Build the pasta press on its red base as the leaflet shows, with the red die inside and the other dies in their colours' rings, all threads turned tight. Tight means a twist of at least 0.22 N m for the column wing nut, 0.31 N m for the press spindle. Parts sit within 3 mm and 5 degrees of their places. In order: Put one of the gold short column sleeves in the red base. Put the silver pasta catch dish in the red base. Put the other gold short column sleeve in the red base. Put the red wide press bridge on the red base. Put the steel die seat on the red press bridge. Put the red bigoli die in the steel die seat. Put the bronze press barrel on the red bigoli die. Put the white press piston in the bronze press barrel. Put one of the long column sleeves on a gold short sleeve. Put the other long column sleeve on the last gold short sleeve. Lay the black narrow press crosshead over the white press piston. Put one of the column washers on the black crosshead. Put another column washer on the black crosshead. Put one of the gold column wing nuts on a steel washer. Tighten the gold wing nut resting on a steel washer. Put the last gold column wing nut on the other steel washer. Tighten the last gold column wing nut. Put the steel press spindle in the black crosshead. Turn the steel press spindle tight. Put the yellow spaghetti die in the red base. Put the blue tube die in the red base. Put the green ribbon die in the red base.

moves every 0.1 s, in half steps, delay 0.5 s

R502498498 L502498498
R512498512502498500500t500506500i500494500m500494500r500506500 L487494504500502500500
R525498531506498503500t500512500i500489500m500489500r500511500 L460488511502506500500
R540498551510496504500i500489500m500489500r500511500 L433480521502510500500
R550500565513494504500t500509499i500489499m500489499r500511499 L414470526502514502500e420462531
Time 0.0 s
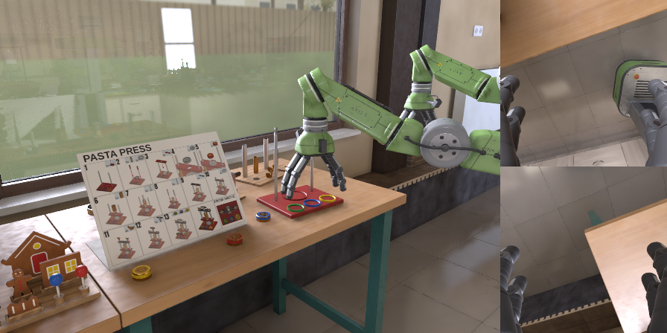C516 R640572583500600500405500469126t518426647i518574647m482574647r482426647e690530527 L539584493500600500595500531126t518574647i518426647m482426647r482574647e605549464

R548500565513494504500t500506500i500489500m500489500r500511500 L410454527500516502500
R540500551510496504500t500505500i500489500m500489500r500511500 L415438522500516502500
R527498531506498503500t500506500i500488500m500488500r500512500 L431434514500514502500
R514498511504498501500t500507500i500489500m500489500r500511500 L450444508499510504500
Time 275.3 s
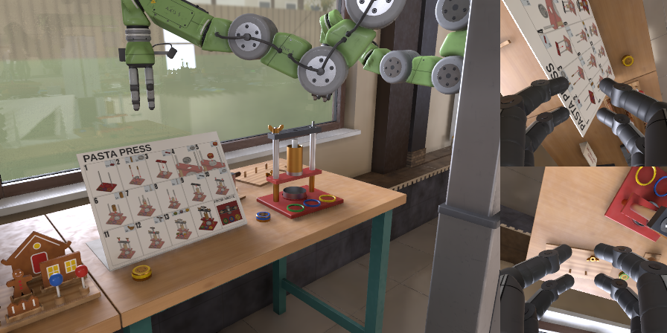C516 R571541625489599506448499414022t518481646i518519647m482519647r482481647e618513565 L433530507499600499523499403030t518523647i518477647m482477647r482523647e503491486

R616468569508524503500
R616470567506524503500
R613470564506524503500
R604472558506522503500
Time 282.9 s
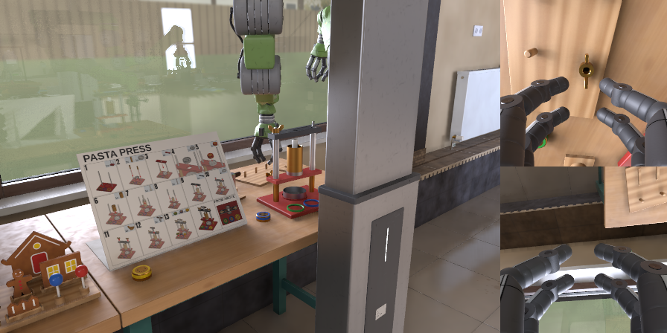C516 R575529700487597520416500446022t518481646i518519647m482519647r482481647e583507620 L518605635499600498585500447031t518523647i518477647m482477647r482523647e512518563

hold
hold
L497496495
hold
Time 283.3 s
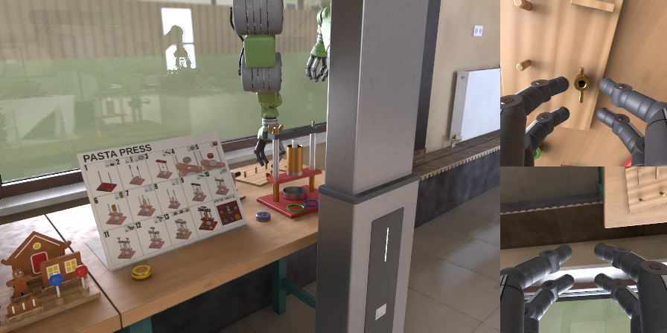C516 R575529700487597520416500446022t518481646i518519647m482519647r482481647e583507620 L519607636499600499585501448031t518523647i518477647m482477647r482523647e512518564

L497498495
hold
hold
hold
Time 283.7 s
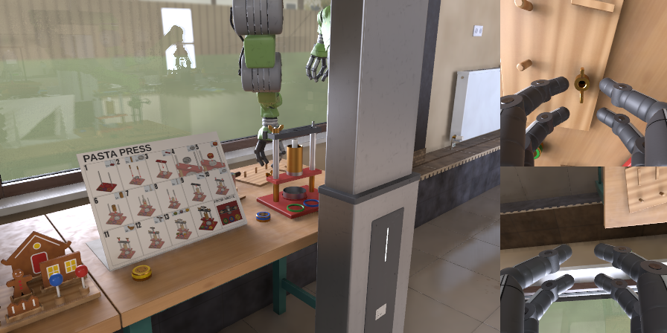C516 R575529700487597520416500446022t518481646i518519647m482519647r482481647e583507620 L519607636499600499585501448031t518523647i518477647m482477647r482523647e512518564

L498520498500500498500t500495500i500505500m500505500r500495500
L498542498503502496500
L498548498t500499500i500501500m500501500r500498500
L498538498t500494498i500510497m500510497r500490497
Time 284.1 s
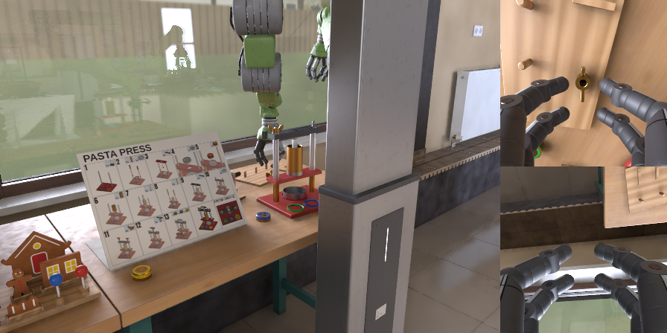C516 R575529700487597520416500446022t518481646i518519647m482519647r482481647e583507620 L518607636499600499585501448031t518523647i518477647m482477647r482523647e512518564

L500520498t500499500i500501500m500501500r500498500
L501506496t500493498i500509497m500509497r500491497e499532496
Lt500501501i500497501m500497501r500503501
hold
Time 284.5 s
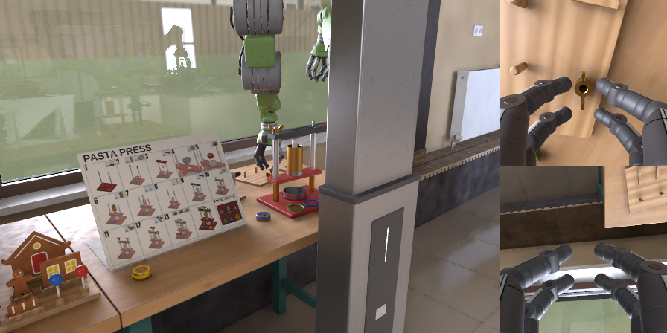C516 R575529700487597520416500446022t518481646i518519647m482519647r482481647e583507620 L518614636500600500585500447023t518519647i518481647m482481647r482519647e511520565

L499498496
hold
Lt500495500i500504500m500504500r500496500
Lt500495500
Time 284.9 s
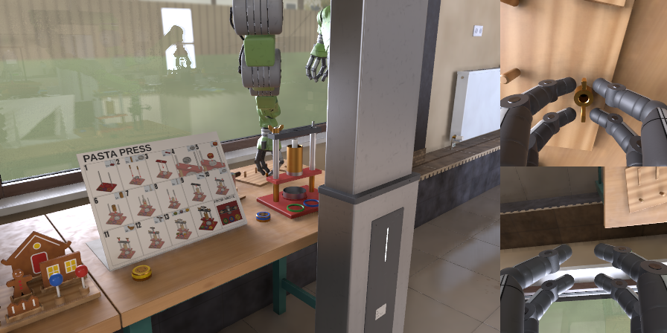C516 R575529700487597520416500446022t518481646i518519647m482519647r482481647e583507620 L518617636500600500585500447013t518515645i518486645m482486645r482513645e512521566

Lt500495500i500504500m500504500
Lt500495500i500504500m500504500r500495500
Lt500495500i500504500m500504500r500496500
Lt500495500i500504500m500504500r500496500
Lt500495500i500504500m500504500r500495500
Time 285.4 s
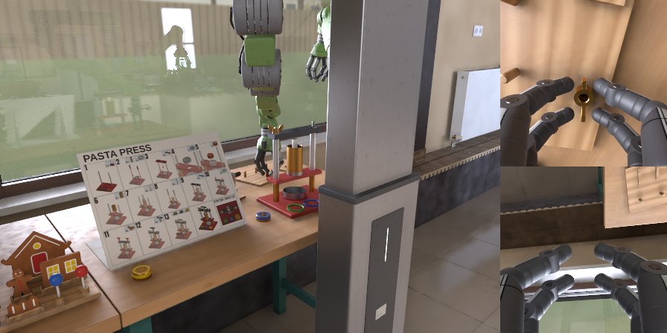C516 R575529700487597520416500446022t518481646i518519647m482519647r482481647e583507620 L518617636500600500585500447016t518515647i518484646m482484646r482516646e512521566

Lt500499500i500504500m500504500
Lt500501500i500499500m500502500r500498500
Lt500491496i500512495m500511495r500489495
Lt500482491i500523488m500522488r500478488
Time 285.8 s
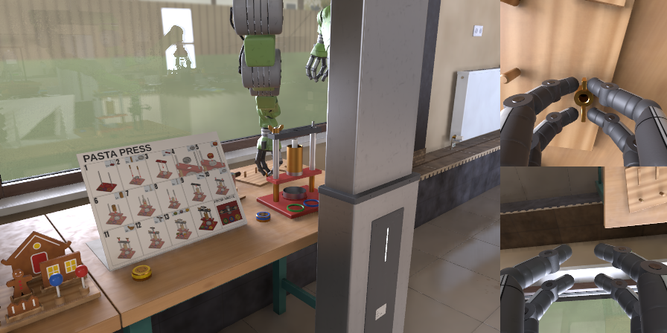C516 R575529700487597520416500446022t518481646i518519647m482519647r482481647e583507620 L518617636500600500585500447005t518509647i518488646m482488646r482511646e512521566

Lt500477486i500531481m500530481r500470480
Lt500479487r500471481
Lr500472482
Lr500472483
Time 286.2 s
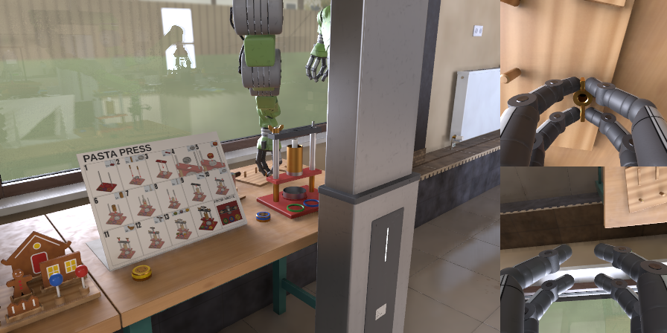C516 R575529700487597520416500446022t518481646i518519647m482519647r482481647e583507620 L518617636500600500585500447003t518509647i518489647m482490647r482509647e512521566

Lt500480488
hold
hold
hold
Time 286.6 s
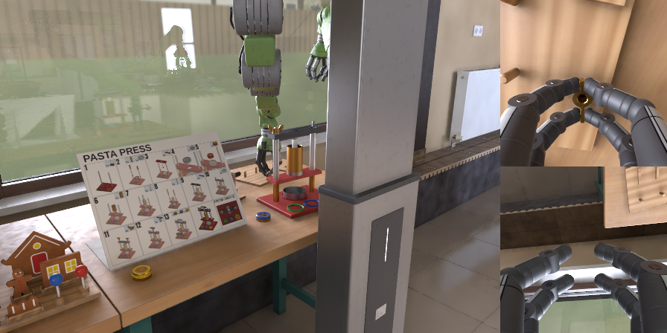C516 R575529700487597520416500446022t518481646i518519647m482519647r482481647e583507620 L518617636500600500585500447000t518505646i518491646m482492645r482507645e512521566

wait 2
L501480494500508500500e501506494
L503460496500518500500e501512484
L509440497500536500500e501514480
L513426498500550500500e502508486
L516416501500560500500
L516414503500562500500
L518412503498564500500
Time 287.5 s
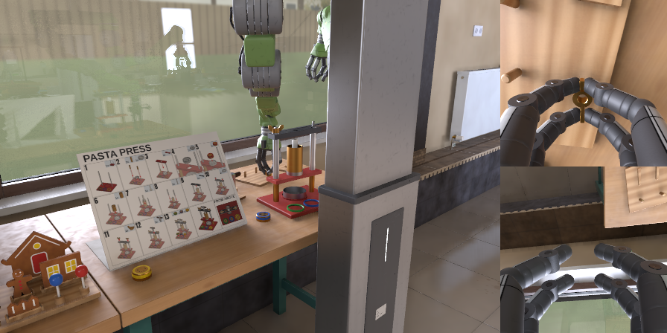C516 R575529700487597520416500446022t518481646i518519647m482519647r482481647e583507620 L518613636500600500582500442000t518505646i518491646m482492645r482507645e512522564

L520412503498564500500
L520412503498564498500
L518412501498564498500
L518410501500564500500
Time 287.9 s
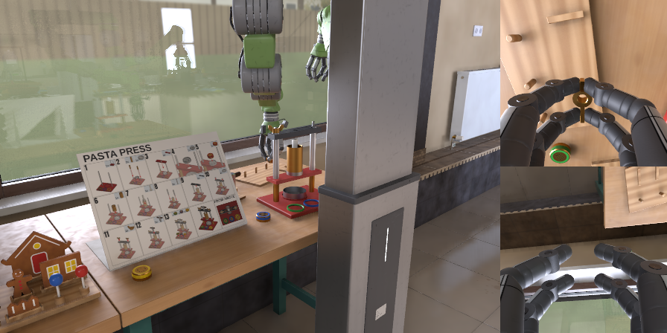C516 R575529700487597520416500446022t518481646i518519647m482519647r482481647e583507620 L521598637501600501554500416000t518505646i518491646m482492645r482507645e512522560

L518410501500564500500
L520410503498564500500
L518412503498562500500
L518414503500562500500
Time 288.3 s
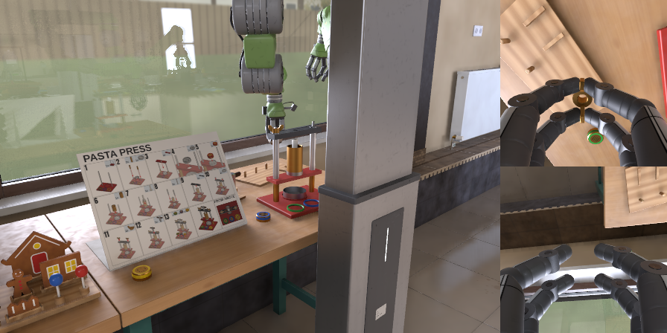C516 R575529700487597520416500446022t518481646i518519647m482519647r482481647e583507620 L525580638502600500511500401000t518505646i518491646m482492645r482507645e514516561

L518414503500562498500
L518416501498560500500
L518424501498554500500
L514442498500542500500
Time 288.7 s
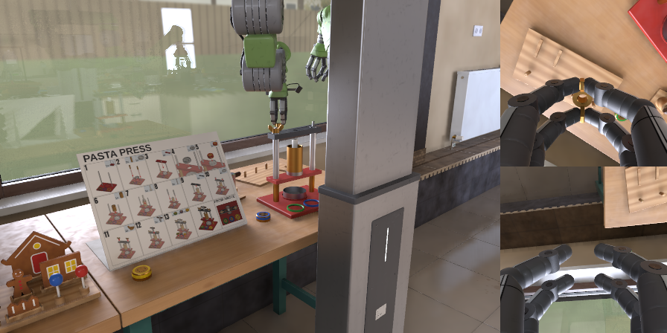C516 R575529700487597520416500446022t518481646i518519647m482519647r482481647e583507620 L529562639501600499466499406000t518505646i518491646m482492645r482507645e516508564

L509460497500528500500
L503478496500514500500
hold
hold
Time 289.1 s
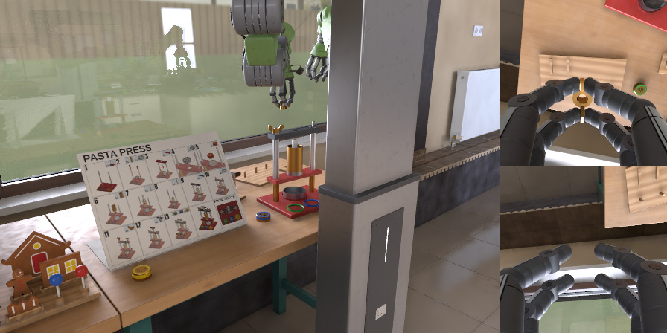C516 R575529700487597520416500446022t518481646i518519647m482519647r482481647e583507620 L533545641501600498430500428000t518505646i518491646m482492645r482507645e518498567

hold
B493502500
L501498496 B481506500
B466511501
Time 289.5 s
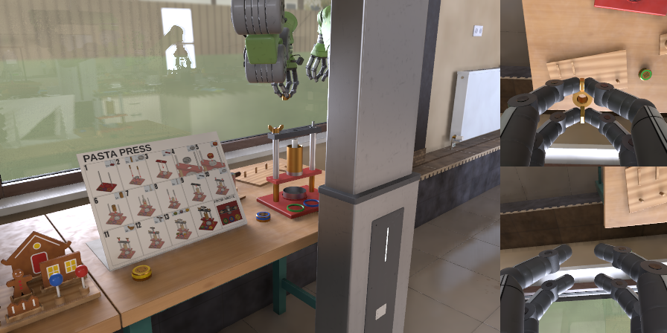C516 R575529700487597520416500446022t518481646i518519647m482519647r482481647e583507620 L534540641501600498421500438000t518505646i518491646m482492645r482507645e519495567

B454515501
B445518501
B440520501
B438520501
B440519501
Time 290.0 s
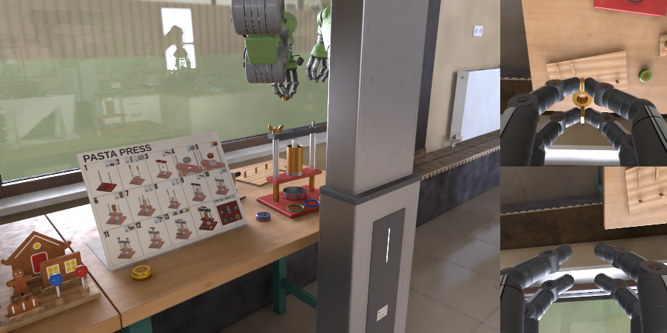C516 R576530697488597520416500446022t518481646i518519647m482519647r482481647e586507613 L535541638501600497422499438000t518505646i518491646m482492645r482507645e521495560

B447517501
B456515501
B468511501
Lt500480489i500531481r500473484 B481506500
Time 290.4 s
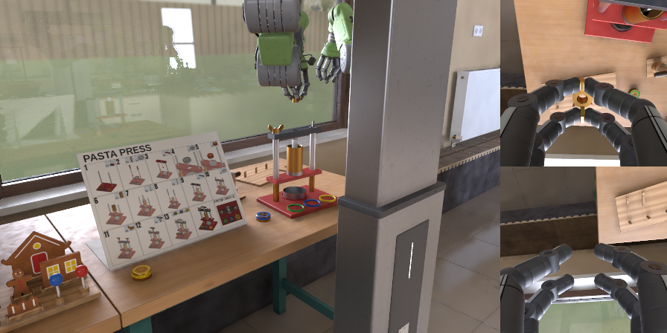C516 R585528672487597521416500446022t518481646i518519647m482519647r482481647e594507589 L544540613501600498422500438000t518505646i518491646m482492645r482507645e530495537

hold
hold
hold
hold
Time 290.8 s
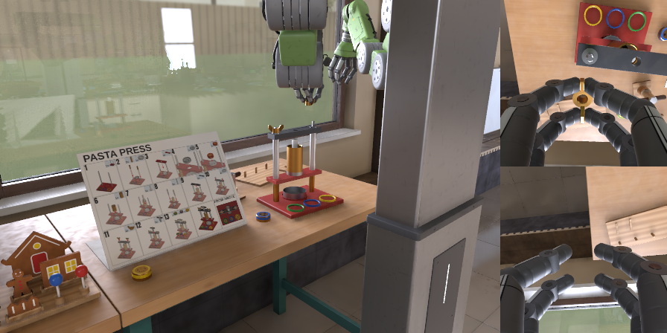C516 R592529652487597520416500445022t518481646i518519647m482519647r482481647e600507571 L551540593501600498422500437000t518505646i518491646m482492645r482507645e536495519

hold
hold
hold
hold
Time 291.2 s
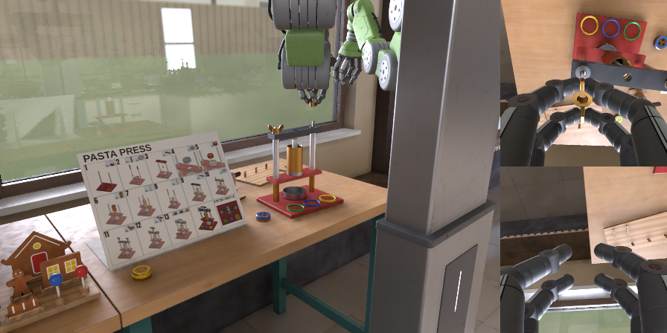C516 R593529649487597520416500445022t518481646i518519647m482519647r482481647e601507570 L552540590501600498422500437000t518505646i518491646m482492645r482507645e537495517

hold
hold
L503518494
L509536485502502500500
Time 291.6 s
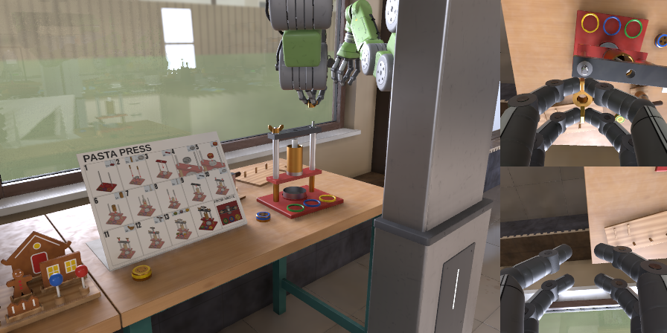C516 R593529649487597520416500445022t518481646i518519647m482519647r482481647e601507569 L552540590501600498422500437000t518505646i518491646m482492645r482507645e537495517

L509546483504502503500
L504538489504502503500
L501524492
hold
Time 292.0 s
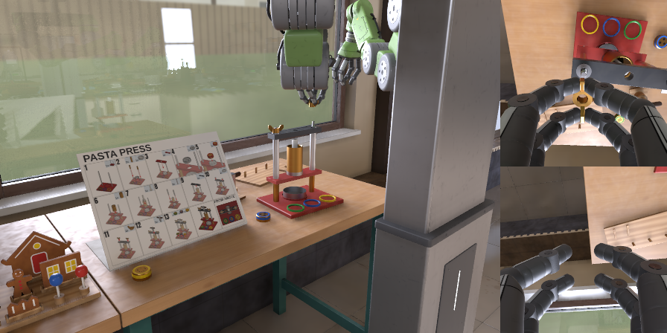C516 R593529650487597520416500445022t518481646i518519647m482519647r482481647e601507569 L552540590501600498422500437000t518505646i518491646m482492645r482507645e537495517

L498500498
hold
hold
hold
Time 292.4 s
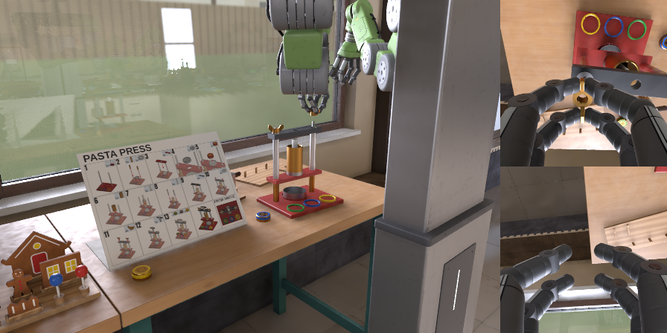C516 R593529649487597520416500445022t518481646i518519647m482519647r482481647e601507569 L553549588500600500421500439000t518505646i518491646m482492645r482507645e538502514

hold
L501498494
L501498494
hold
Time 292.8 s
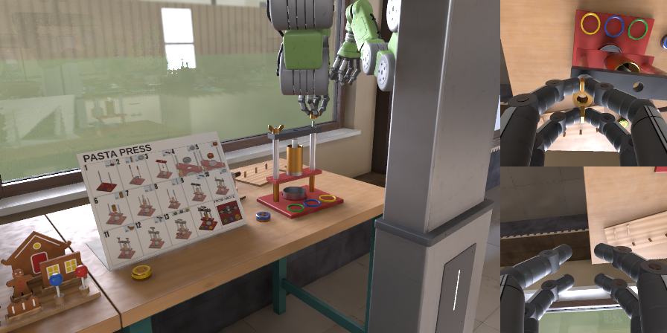C516 R593529650487597520416500445022t518481646i518519647m482519647r482481647e601507569 L553550589500600500421500439000t518505646i518491646m482492645r482507645e538502514

hold
L497504493
L497512491500500498500
L497516491
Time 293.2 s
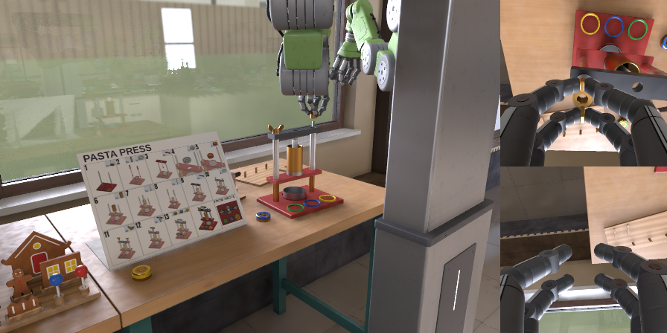C516 R593529649487597520416500445022t518481646i518519647m482519647r482481647e601507569 L554550588500600500421500439000t518505646i518491646m482492645r482507645e538502514

L499514494
L501510496
L501504496
hold
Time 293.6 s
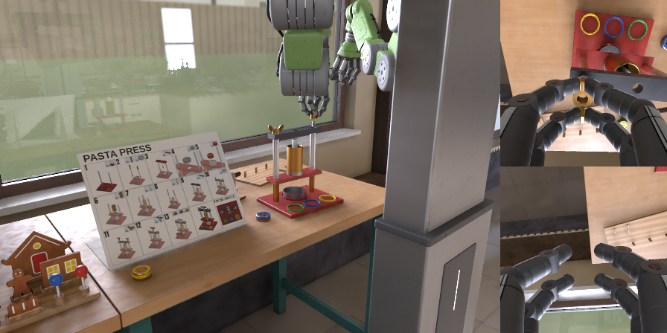C516 R593529649487597520416500445022t518481646i518519647m482519647r482481647e601507569 L553551588500600499421500438000t518505646i518491646m482492645r482507645e538503513

hold
L499504496
L499508496500506500500
L499508496500534500500
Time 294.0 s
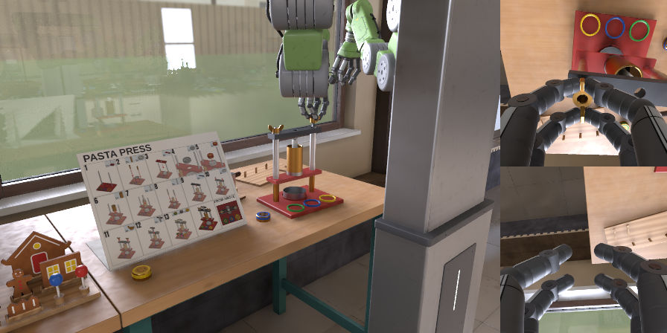C516 R593529649487597520416500445022t518481646i518519647m482519647r482481647e601507569 L553553588501600500421500439000t518505646i518491646m482492645r482507645e537505513

L499502496500568500500
L499500496500586498500
L499498494500584498500
L499496494500554500500
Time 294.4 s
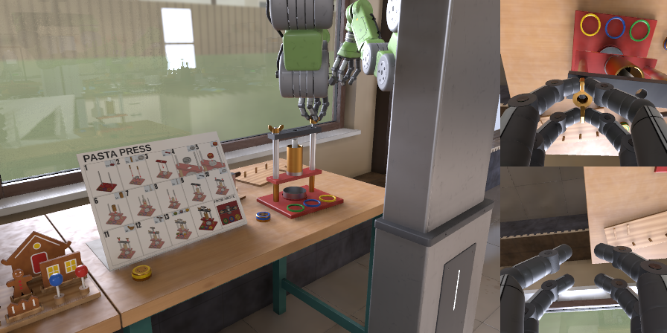C516 R593529649487597520416500445022t518481646i518519647m482519647r482481647e601507569 L553555588501600500420500440000t518505646i518491646m482492645r482507645e537506513

hold
hold
hold
Lt500490495i500517492m500515493r500486493
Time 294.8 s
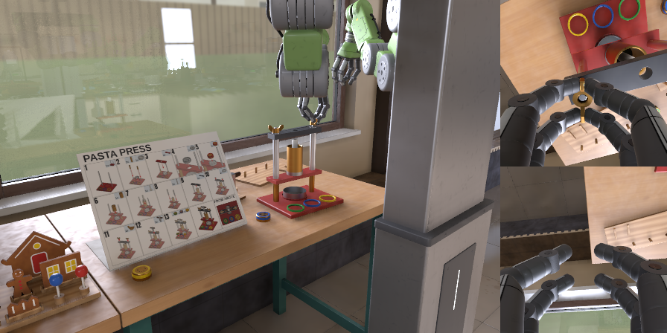C516 R593529650487597520416500445022t518481646i518519647m482519647r482481647e601507569 L553555588501600499401501487000t518505646i518491646m482492645r482507646e537508514

Lt501500500i500501500m500501500r500499500
L499498494t500501500i500499500m500499500r500501500
Lt500501500i500499500m500499500r500501500
Lt500502499i500499499m500499499r500501499
Lt500502499i500498499m500498499r500502499
Lt500510500i500491500m500491500r500509500
Lt500510501i500490501m500489501r500509501
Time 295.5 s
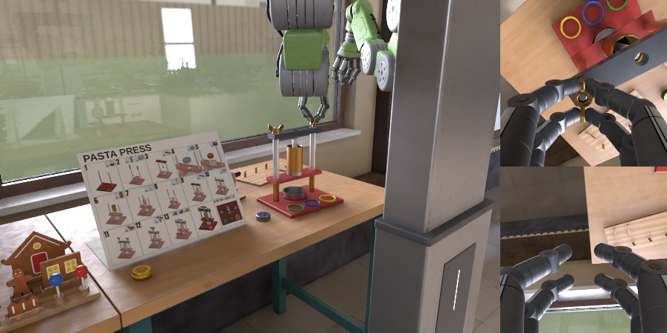C516 R593529649487597520416500445022t518481646i518519647m482519647r482481647e601507569 L553555588501600499400501497002t519507647i518489647m482490646r482508646e537508514

Li500493501m500492501
Li500499500m500498500
L501488496m500501500r500502500
L501474496e501488504
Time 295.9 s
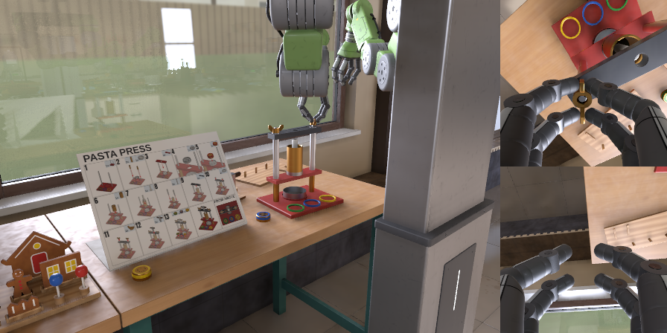C516 R593529649487597520416500445022t518481646i518519647m482519647r482481647e601507569 L553555588501600499400501497008t518511646i518486646m482487645r482511645e537508514

L501464496e501484508
L501464496
L501472496
L499488496
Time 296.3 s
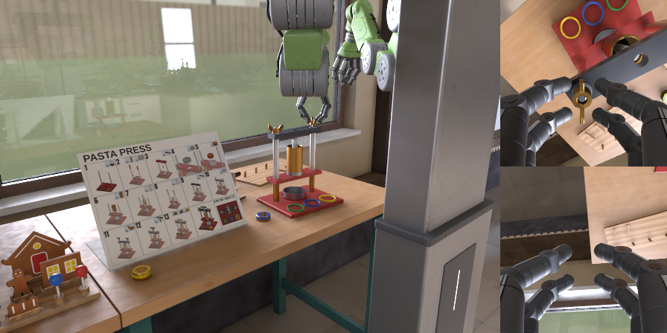C516 R593529649487597520416500445022t518481646i518519647m482519647r482481647e601507569 L553555588501600499400501496022t518519647i518480647m482480646r482518646e537508514

L499496496
hold
hold
hold
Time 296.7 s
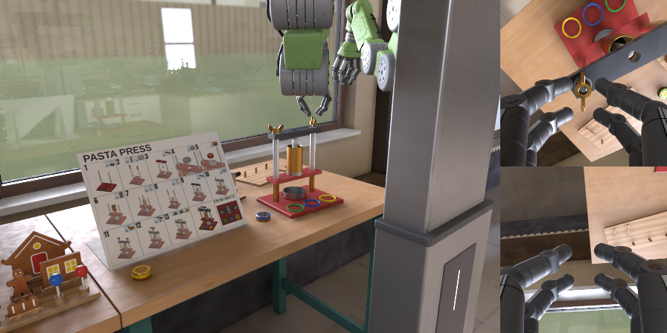C516 R593529649487597520416500445022t518481646i518519647m482519647r482481647e601507569 L553548588501600499400501496022t518519647i518481646m482481646r482519646e538505515

hold
Lt500492501i500502502m500502502r500498502
Lt500473500i500505506m500503506r500496506
Lt500454492i500508508m500508508r500492508
Lt500450484i500505507m500505507r500495507
Li500507503m500508503r500493503
Li500511500
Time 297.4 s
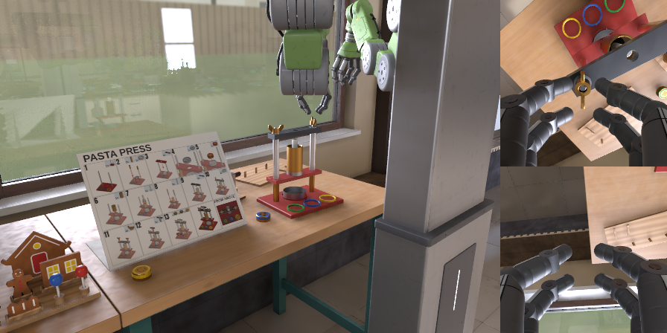C516 R593529649487597520416500445022t518481646i518519647m482519647r482481647e601507569 L553548588501600499400501496020t518517647i518481647m482481647r482519647e538504515

Lt500489492i500515499m500505500r500495500
Lt498491493i500519496m500505497r500494497
Lt491503499i500527484m500506485r500493486
Lt485515501i500522466m500503467r500495467
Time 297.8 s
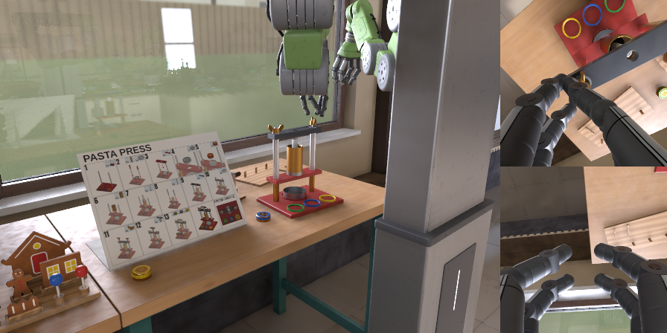C516 R593529649487597520416500445022t518481646i518519647m482519647r482481647e601507569 L553548588501600499400501496000t518479645i518471657m482486656r482514656e538504515

Lt485517500i500518457m500499458r500504458
Lt491516501i500510461m500496468r500505465
Lt498505499i500498478r500505480
Lt498506500i500495493m500497496r500502495
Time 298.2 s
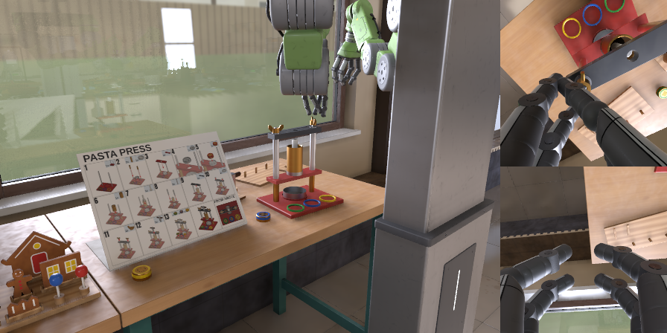C516 R593529649487597520416500445022t518481646i518519647m482519647r482481647e601507569 L553548588501600499400501496000t516480645i518473656m482494652r482506652e538504515

Li500498497m500497497r500502497
L503500496t498503501m500498496
L519510493m500499497r500501498
L536522492
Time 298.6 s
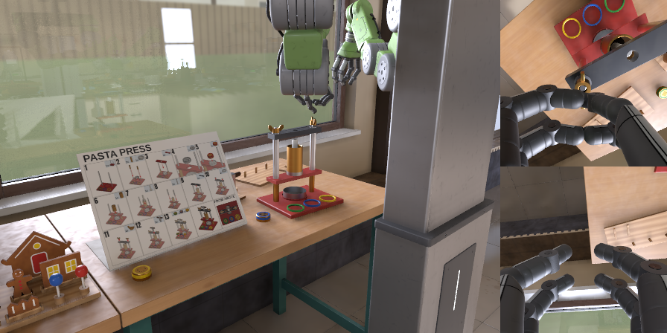C516 R593529649487597520416500445022t518481646i518519647m482519647r482481647e601507569 L553548588501600499400501496000t502498646i518490612m482491612r482510611e538504515

L530534491
L514536492t500499501i500501499
L496524485
L488508476
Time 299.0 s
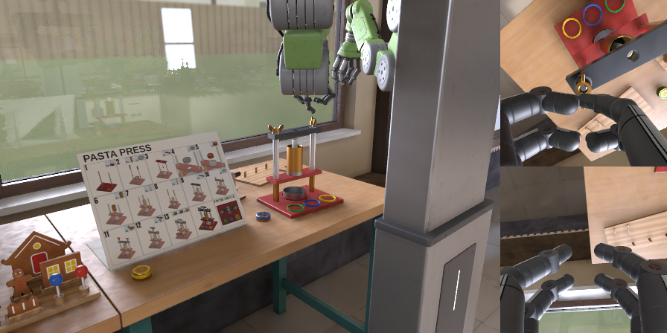C516 R593529649487597520416500445022t518481646i518519647m482519647r482481647e601507569 L554549588501600499400501496000t500501646i518488609m482489608r482511608e538505515

L474500473
R499496494 L462500475
L453500492t500503501
L452500510t500504501
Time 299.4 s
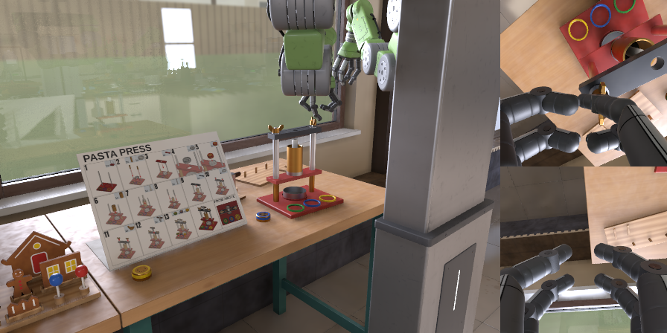C516 R593529649487597520416500445022t518481646i518519647m482519647r482481647e601507569 L558555586500600499400500497000t500500647i518488609m482489608r482511608e540509513

L464500530
L482500544t500504501
L508498546
L528498537
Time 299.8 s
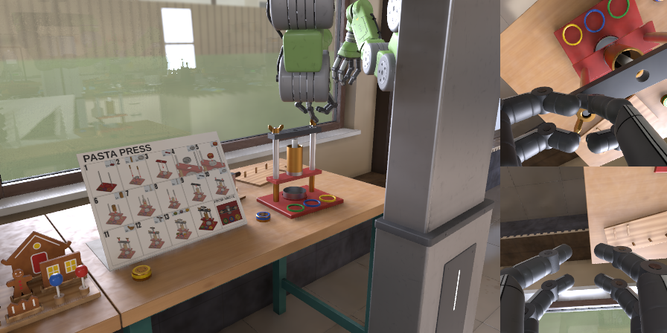C516 R593529649487597520416500445022t518481646i518519647m482519647r482481647e601507569 L552555583501600499400501497000t500497646i518489608m482489608r482511608e536511510

L544498518
L549498496
L543498473t499498499
L530498456
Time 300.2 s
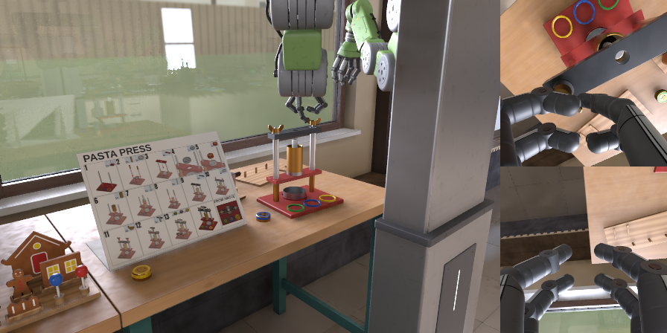C516 R592529649487597520416500445022t518481646i518519647m482519647r482481647e601507569 L548556591501600498400501496000t501502647i518489608m482489608r482511608e535508517

L507500448t500496499e500530464
L487502445t501497499e490534466
L467502456t501498499e482526475
L454506472e478514488
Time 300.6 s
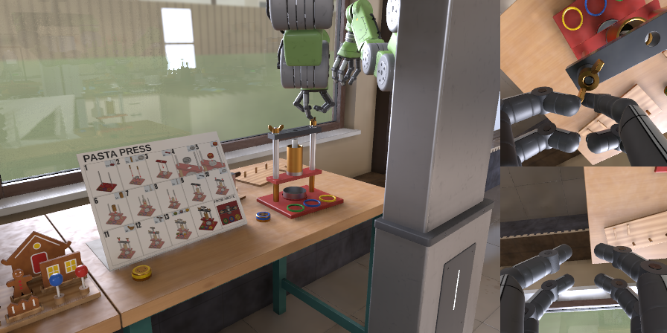C516 R593529649487597520416500445022t518481646i518519647m482519647r482481647e601507569 L557556592500600499400500496000t499504648i518489608m482489608r482511608e540506518

L447504499t500502501e476502508
L456502523t500503502e481490525
L475500540t500503502
L496498548t500504502
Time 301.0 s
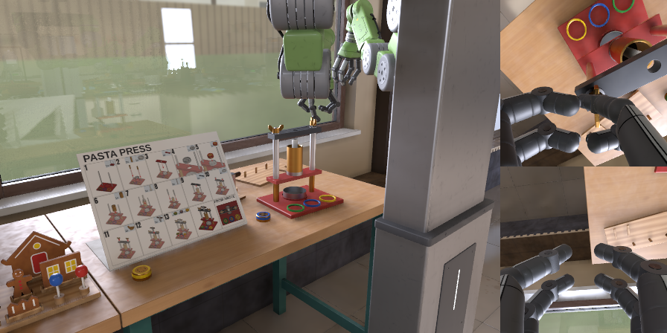C516 R593529649487597520416500445022t518481646i518519647m482519647r482481647e601507569 L556555584501600500400501497000t500497645i518489608m482489608r482511608e538512511

L521498542t499503502
L538498527t499502501
L548498502
L548498480t499499499
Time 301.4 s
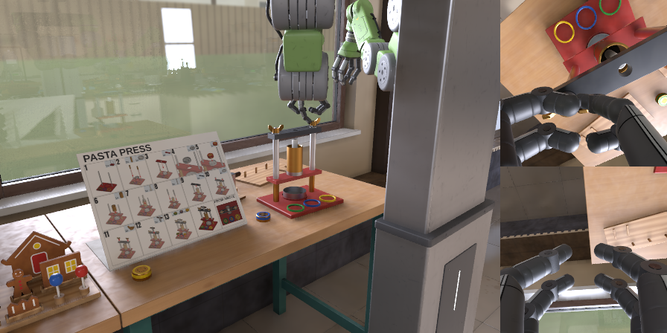C516 R592529649487597520416500445022t518481646i518519647m482519647r482481647e601507569 L547556587501600498400501496000t501498646i518489608m482489608r482511608e535511514

L535498461
L517498450t500497498
L493500446t501496498
L476502451
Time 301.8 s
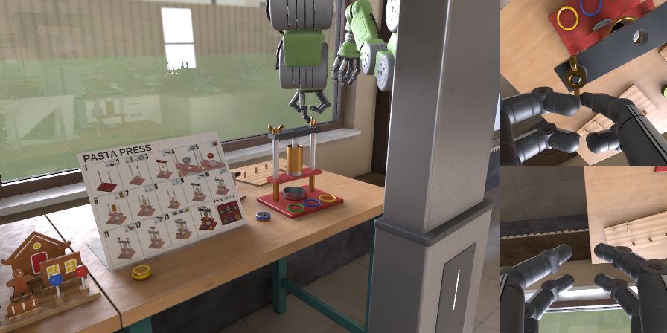C516 R593529650487597520416500445022t518481646i518519647m482519647r482481647e601507569 L553556594500600498400500496000t500503648i518489608m482489608r482511608e538506520

L477504466t501498500
Lt500501501
Lt500503502
hold
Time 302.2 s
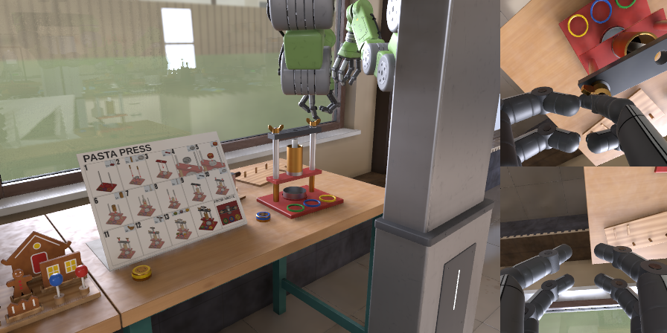C516 R593529650487597520416500445022t518481646i518519647m482519647r482481647e601507569 L558555587501600500400501497000t499501647i518489608m482489608r482511608e540510513

L494500499t500504502
L476502500
L459502503
L455500517t500504501
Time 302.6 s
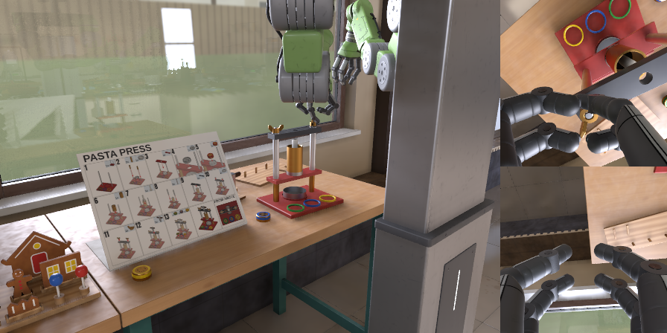C516 R593529649487597520416500445022t518481646i518519647m482519647r482481647e601507569 L555556583501600499400501496000t500497646i518489608m482489608r482511608e538512510

L468498533
L491498543
L513500543
L535498532
